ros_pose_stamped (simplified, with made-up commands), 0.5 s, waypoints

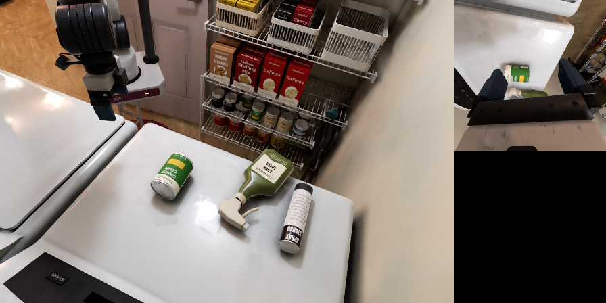R 789 -55 1160, 5 4 -100, -90 43 -3, 94. Camera 1381 -38 1661, -55 31 -78, 38 92 9
pose: {position: {x: 0.7888, y: -0.0551, z: 1.1595}, orientation: {x: -0.533, y: 0.846, z: 0.004, w: 0.032}}
gripper: {position: 0.0940}

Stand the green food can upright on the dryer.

pose: {position: {x: 0.8594, y: -0.0172, z: 1.1258}, orientation: {x: -0.759, y: 0.649, z: 0.029, w: 0.040}}
